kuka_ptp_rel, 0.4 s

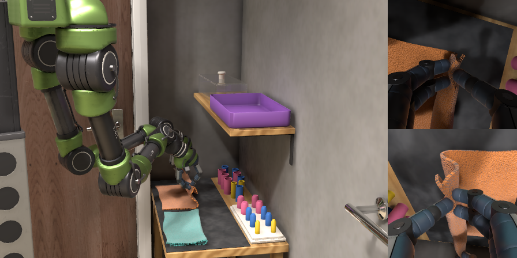R joints -44 19 84 -41 -70 -108, 565 136 827, 25 16 -95, -92 35 -18, 0, tips 0 -7 143, 12 8 145, -12 8 145. L joints 5 7 100 0 -54 156, 624 304 830, 23 28 -93, 96 -23 16, 2, tips 0 9 143, 12 -11 145, -12 -9 145. Torso joints 588. Base. Camera -291 -1408 1480, 48 85 -24, 87 -49 0

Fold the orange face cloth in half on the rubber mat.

R: PTP_REL {A1 -1.95, A2 -1.79, A3 0.37, A4 -1.27, A5 0.27, A6 3.10}
L: PTP_REL {A1 1.32, A2 -3.21, A3 1.80, A4 1.01, A5 1.55, A6 -1.78}
L: GRIP(0.0)
